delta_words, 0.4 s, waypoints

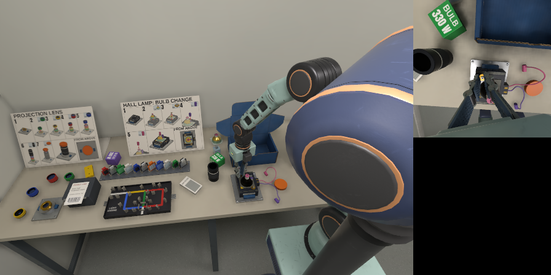R 112 826 644, 0 100 0, 91 0 42, 12. Base. Camera 896, -4 68 73, 100 5 0

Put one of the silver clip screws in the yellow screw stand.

R down 1 tipaway 0 close 7 B500500500
